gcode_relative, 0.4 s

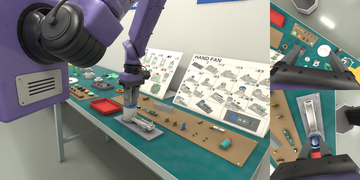R 379 -229 84, 0 0 -100, -93 38 0, 29. L 510 280 329, 0 0 -100, 0 100 0, 94. Base. Camera -196 -498 342, 87 38 -31, 42 -90 6

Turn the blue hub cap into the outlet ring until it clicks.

T1 G91 G1 X0.2 Y-0.2 Z6.2
